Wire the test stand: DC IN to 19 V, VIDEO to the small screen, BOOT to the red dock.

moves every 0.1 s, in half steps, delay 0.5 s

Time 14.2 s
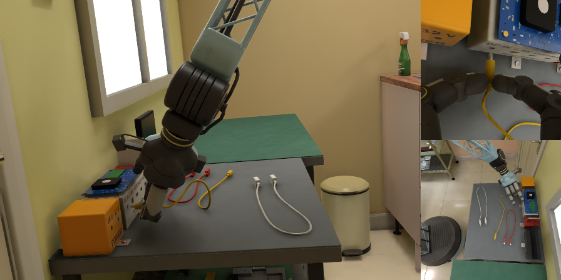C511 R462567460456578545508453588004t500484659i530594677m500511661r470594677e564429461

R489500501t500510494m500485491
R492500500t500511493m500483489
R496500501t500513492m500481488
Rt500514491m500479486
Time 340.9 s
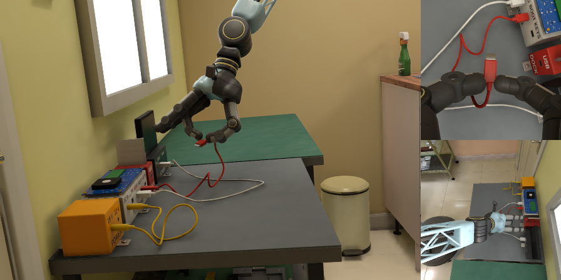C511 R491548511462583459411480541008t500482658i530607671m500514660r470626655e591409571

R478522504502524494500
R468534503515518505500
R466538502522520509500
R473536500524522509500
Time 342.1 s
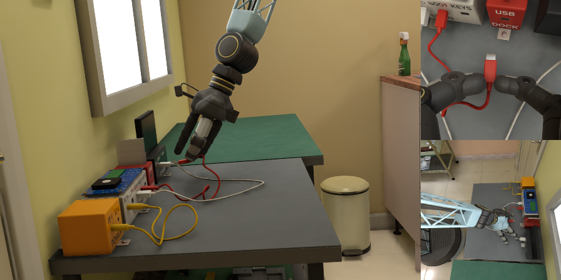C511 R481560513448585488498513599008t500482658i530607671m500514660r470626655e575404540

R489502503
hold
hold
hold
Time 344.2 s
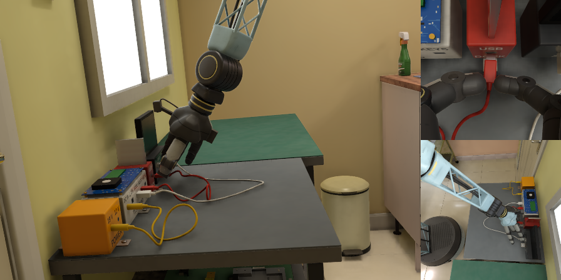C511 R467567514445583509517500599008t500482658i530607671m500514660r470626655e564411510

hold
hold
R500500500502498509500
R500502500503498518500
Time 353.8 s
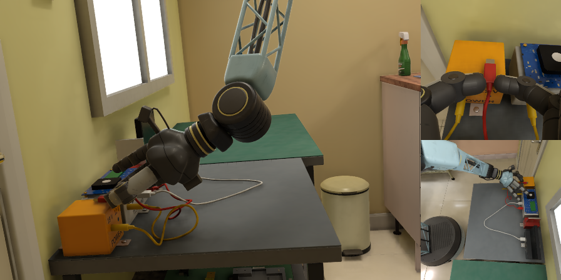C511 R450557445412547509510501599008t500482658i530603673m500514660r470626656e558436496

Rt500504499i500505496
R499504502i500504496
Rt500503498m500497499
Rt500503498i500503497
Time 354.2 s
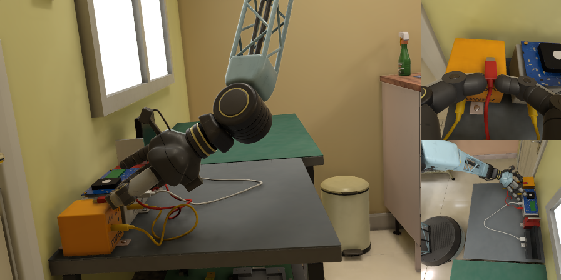C511 R450557445412547509510501599008t500483659i530619662m500515661r470625656e558437496

Rm500496498
Ri500503497m500495498
Rr500499501
Rt500506497i500499500m500491495r500495504
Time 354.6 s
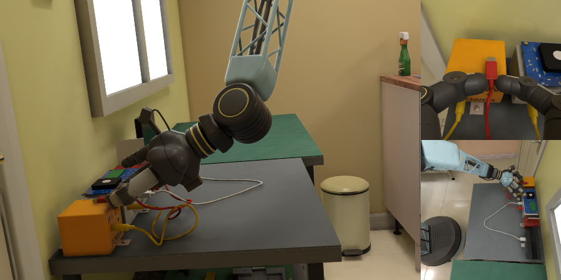C511 R450557445412547509510501599008t500484659i530622659m500516661r470625657e558437496

Rt500509495i500497503m500485492r500493506
Rt500512492i500494504m500480488r500493506
Rt500514491i500494504m500478486r500492506
R500502500i500493505m500477486r500492506
Ri500492505r500492506
R502502501i500492505r500492505
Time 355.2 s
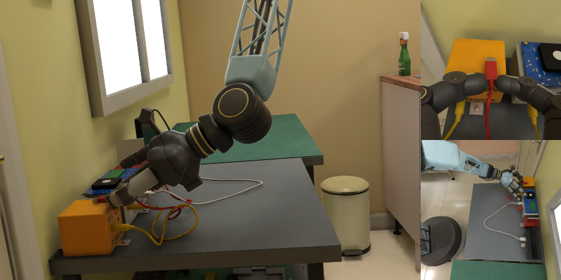C511 R450557445412547509510501599008t500484658i530621661m500515661r470624657e558437496

Ri500492505r500492505
R504502501i500492504r500494504
R504502499r500493504
hold
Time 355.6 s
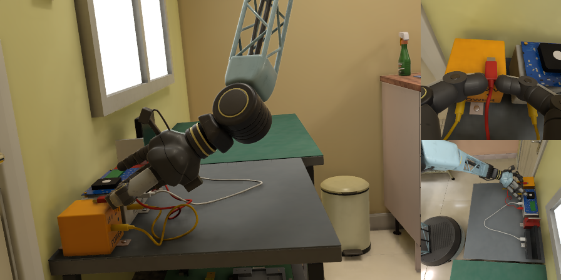C511 R450557445412547509510501599008t500484658i530613666m500515660r470615665e558437496

Ri500495502r500498501
Rr500498501
hold
Rt500509494i500499500m500486492
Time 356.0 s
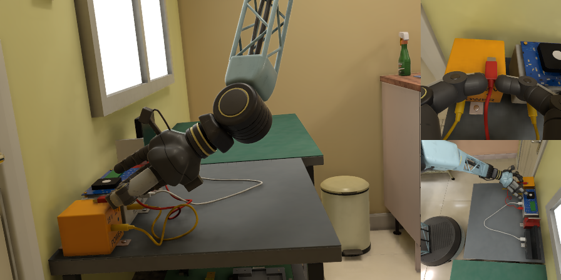C511 R451557445412547509510501599008t500484659i530603673m500515661r470605671e558437496

Rt500502499i500502499m500497499r500499500
R500504500t500499500m500499500r500501500
R500506500t500499500m500499500
Rt500499500m500499500
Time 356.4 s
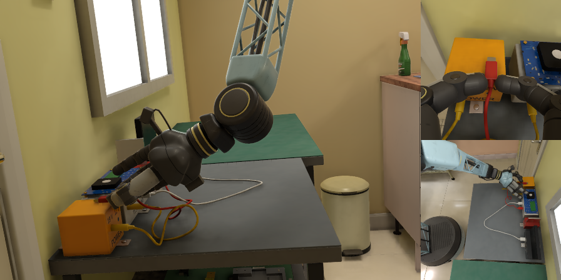C511 R451557445412547509510501599008t500484659i530596675m500515660r470602674e558436496

R500502500t500501500m500500499r500499500
Rm500500499
Rt500501500m500500499
Rm500499500
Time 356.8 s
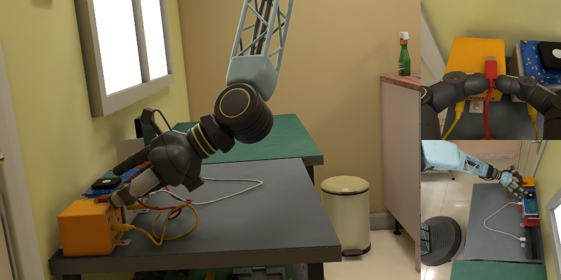C511 R451558445412547509510501599008t500484659i530597675m500515661r470601674e558437496

Rm500499500
Rt500501499i500527482m500498499r500523484
Rt500504497i500524485m500493496r500519487
Rt500509495i500513492m500486492r500510493
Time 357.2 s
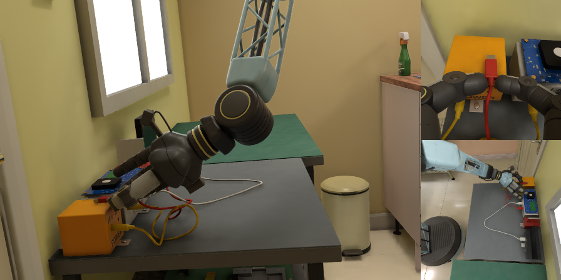C511 R451558445412547509510501599009t500484658i530597675m500515660r470602674e558437496

R498500499t500514492i500494504m500479487r500496503
Rt500514491i500492506m500478486r500492506
Rt500514491i500492505m500477486r500492506
Ri500492505r500492505
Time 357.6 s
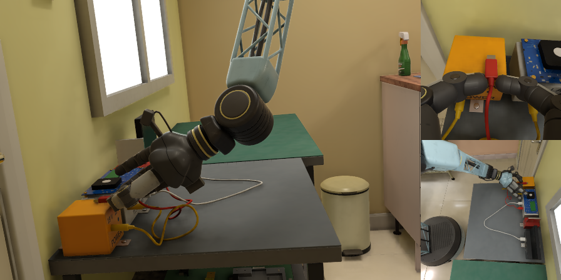C511 R451558445412547509510501599009t500484658i530602672m500515660r470606671e558437496

Ri500492505r500492505
Ri500492505r500493504
Ri500492504r500493504
Ri500492504r500494503
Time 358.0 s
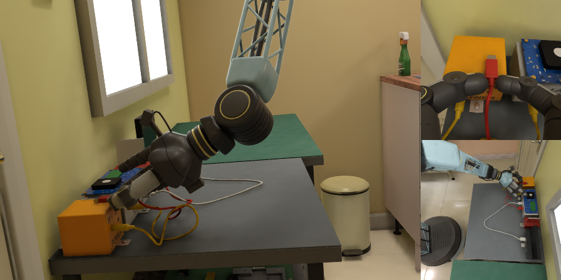C511 R451558445412547509510501599008t500484658i530612667m500516660r470613666e558437496

hold
Ri500496502r500496502
Rr500496502
hold
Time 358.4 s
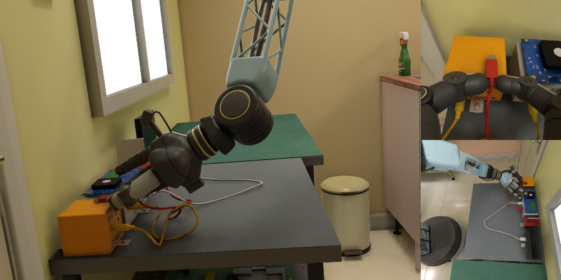C511 R451558445412547509510501599008t500484658i530603672m500516660r470604672e558437496

hold
R500498500
R500496500
R500494500
R502494501
Rr500497501
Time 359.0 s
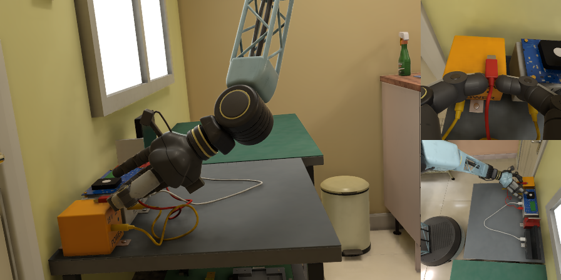C511 R451558445412547509510501599008t500484658i530595676m500516660r470599674e558437496

hold
hold
Ri500513493r500513493
hold
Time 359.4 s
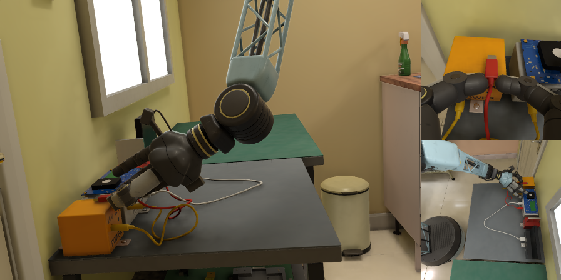C511 R451558445412547509511501599008t500484659i530595676m500515660r470598675e558437496

Ri500513492r500513492
Ri500513492r500513491
Ri500513491r500512491
Ri500512491r500511492
Ri500511491r500508494
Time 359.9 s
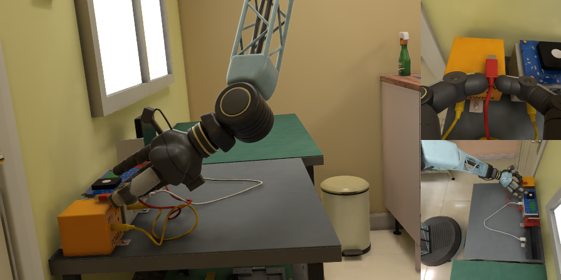C511 R451557445412547509510501599008t500484659i530595676m500515660r470596675e558436496

Rr500505496
hold
hold
R520494510
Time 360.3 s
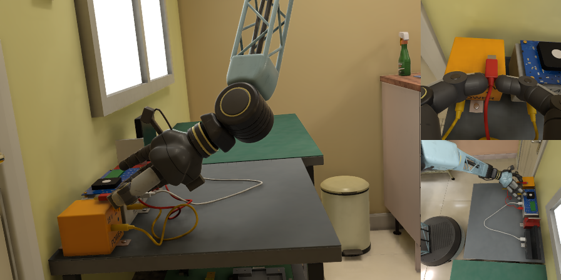C511 R451557445412547509510501599008t500484659i530613666m500515660r470614665e558436496

R539488522
R548486548
R547490568500502500500e507472561
R542498583
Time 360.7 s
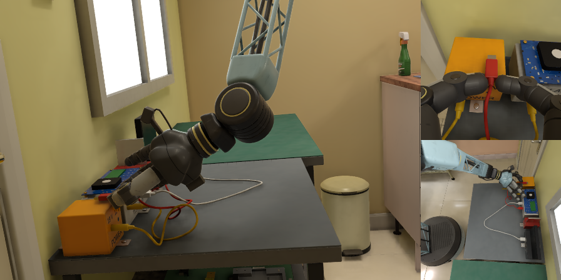C511 R451557445412547509510501599008t500484659i530626656m500515660r470623658e558436496

R537502586
R530504588
R528508590
R523508590
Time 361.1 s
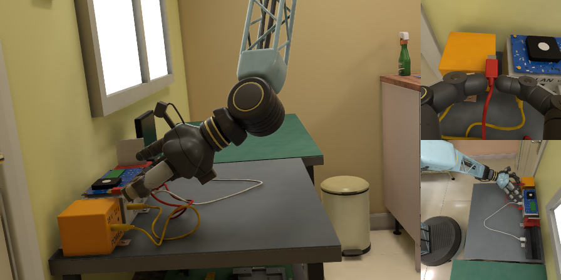C511 R458555450412547509510501599008t500484659i530626655m500515660r470624658e559431501

R521510590
R517512591
R515516590
R511518591498502499500
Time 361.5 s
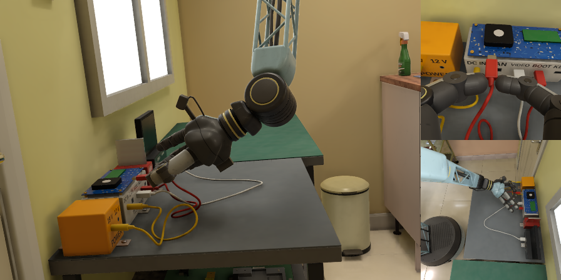C511 R466556468412547509511500599008t500484659i530626655m500515660r470624658e561427515

R507522590
R500528585
R492532575
R484532554
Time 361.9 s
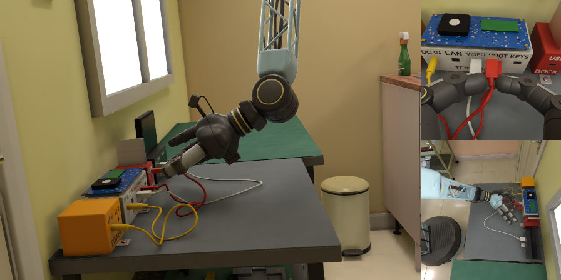C511 R470557485412547509511500599008t500484659i530626655m500515660r470624658e564426528

R483528530501500498500
R488514511
hold
R500498500
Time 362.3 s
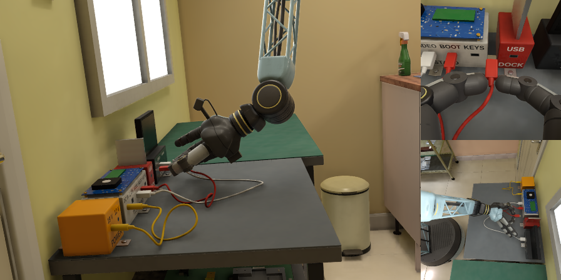C511 R472563506413548510512501599008t500484659i530626655m500515660r470624658e567428540

hold
R498500499
R498500501
R495500503499500502500
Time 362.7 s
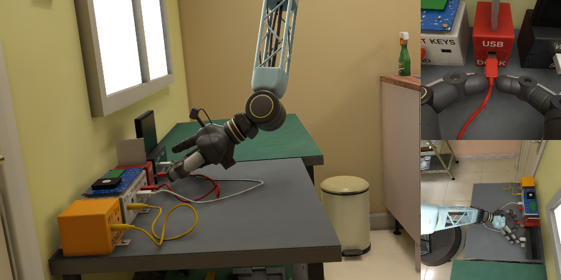C511 R469568514413548510512501599008t500484659i530626655m500515660r470624658e568433544

R495500503
R496500501
hold
hold
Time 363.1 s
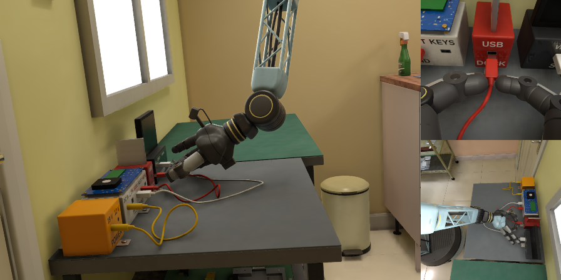C511 R469568514413548510512501599008t500484659i530626655m500515660r470624658e568433544

hold
hold
R499500498
hold
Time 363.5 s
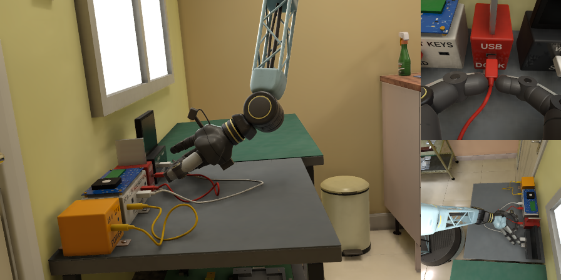C511 R468568514413548510512501599008t500484659i530626655m500515660r470624658e568434544

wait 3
R496500501
hold
R494500500
hold
hold
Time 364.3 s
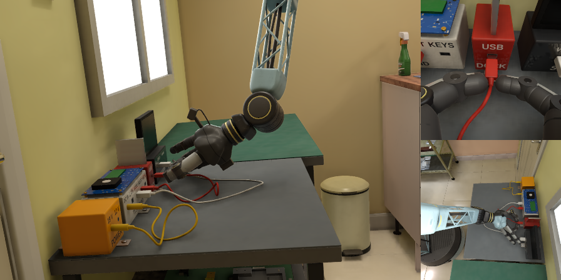C511 R468568514413548510512501599008t500484659i530626655m500515660r470624658e568434544

hold
R494500500
R491500502
R489500501
R487498502
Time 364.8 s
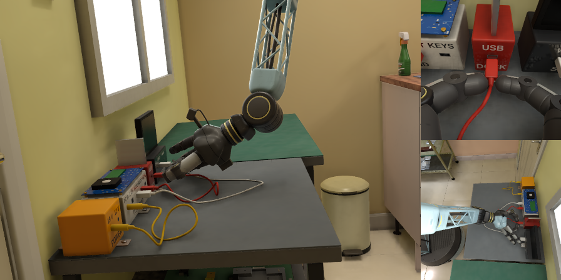C511 R467568514413548510512501599008t500484659i530626655m500515660r470624658e568434544

hold
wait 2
R487500502499498502500
R482500503499496502500
R480498504
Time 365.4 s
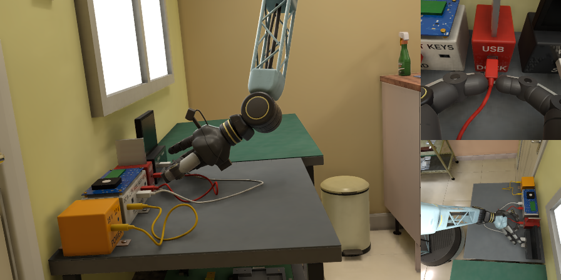C511 R467568514413548510512501599008t500484659i530626655m500515660r470624658e568434544

R477498506502496501500
Rr500502498
R484498504t500512493
hold
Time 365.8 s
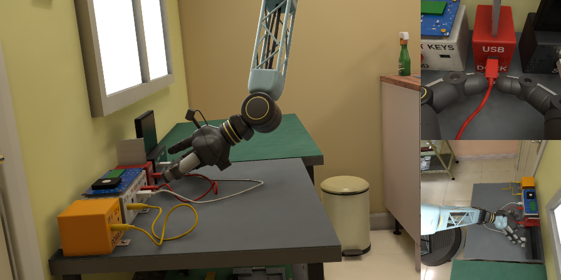C511 R466568514412547509511502599008t500484659i530626655m500515660r470624658e568435544

hold
R482498505498500499500
hold
R481498507498500501500
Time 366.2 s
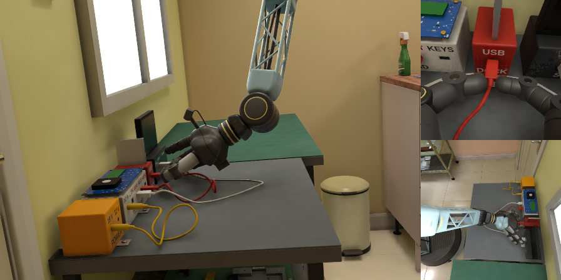C511 R465568514412547507509501600008t500483658i530626655m500515659r470625657e568435545

hold
hold
R484500504
hold
hold
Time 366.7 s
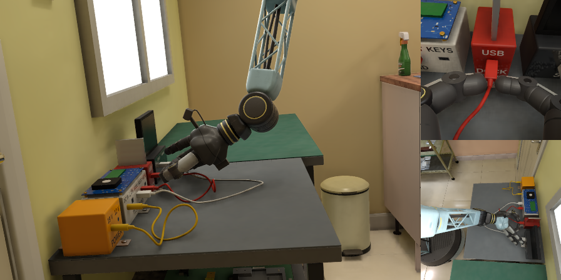C511 R465568515412548506508502600009t500483658i530626655m500515659r470626656e568435545

R491498502
R496498501
R500500500
R504500501
hold
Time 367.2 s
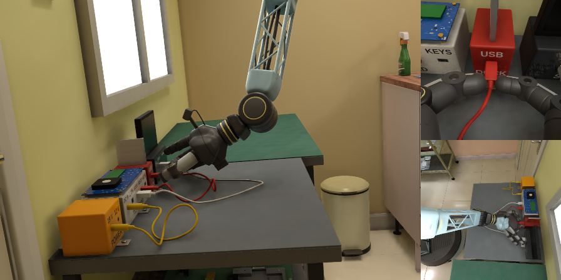C511 R464568515412547506508503600009t500483658i530626655m500515659r470626656e569436546

R500500500
hold
hold
Rt500507497m500488494
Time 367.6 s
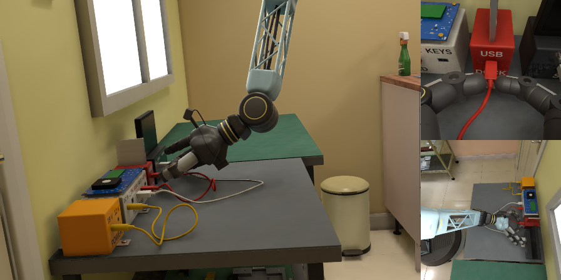C511 R465568515412547506508503600008t500483658i530626655m500515660r470626656e569435546

Rt500500499m500499500
R498500501t500499500m500501500
hold
Rt500498500m500502500
Rm500502500
Rt500495500m500505500
Rt500495500m500504500
Rt500495500
R506488500t500499500i500499501r500500501
R516466501t500501500
R528442504501496496500r500499501
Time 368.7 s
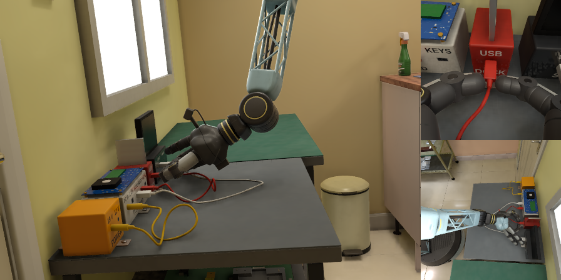C511 R465568515412547506508503600011t500481658i530626655m500516660r470626656e569435546

R539426509501494490500i500499501
R543422517501494482500
R542434519500496473500r500502498
R536450519499500468500
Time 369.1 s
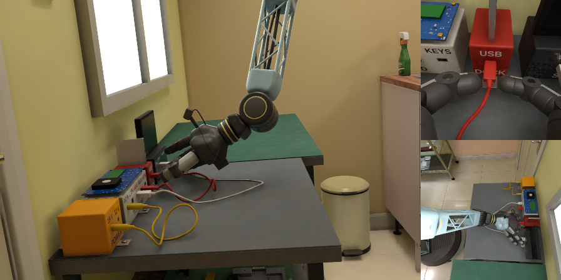C511 R465568515412547506508503600020t500476658i530626656m500519660r470626655e569435547

R526466516499504468500
R517478511500506473500
R510488509500506479500
R507494506500504485500
